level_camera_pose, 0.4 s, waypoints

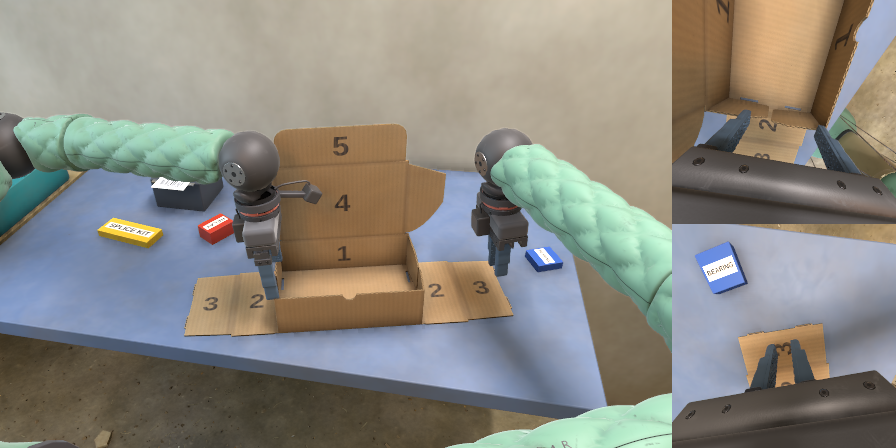R 262 605 729, 9 100 -1, 11 -2 -99, 20. L -123 583 693, 8 100 -4, 3 -4 -100, 89. Camera 1466, -2 57 82, 100 3 0
R566651432509600499511498401020 L469646423508600496503496400089

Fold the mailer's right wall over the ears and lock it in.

R574660433511599499512498401020 L469649424507600498504498400089
